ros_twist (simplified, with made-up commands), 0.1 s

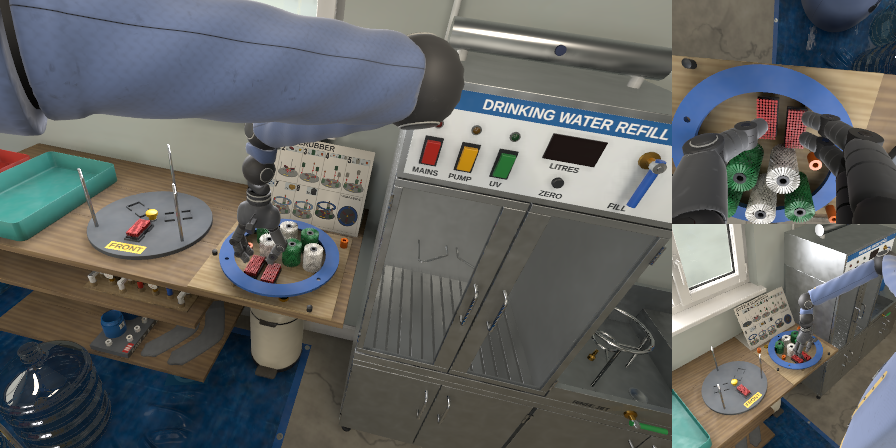R 622 -469 96, -1 0 -100, 19 98 0, 43, tips 0 -33 177, 15 32 178, -15 32 178. Base. Camera -155 -596 760, 82 -8 -57, -1 -99 11

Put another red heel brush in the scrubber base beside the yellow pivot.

twist: {linear: {x: -0.028, y: -0.080, z: -0.034}, angular: {x: 0.00, y: 0.00, z: 0.00}}
gripper: {position: 0.043}
thumb: {thumb_x: 0.000, thumb_y: 0.000, thumb_z: 0.000}
index: {index_x: 0.000, index_y: 0.000, index_z: 0.000}
middle: {middle_x: 0.000, middle_y: 0.000, middle_z: 0.000}
cmd_vel: {linear: {x: 0.000, y: 0.000}, angular: {z: 0.00}}
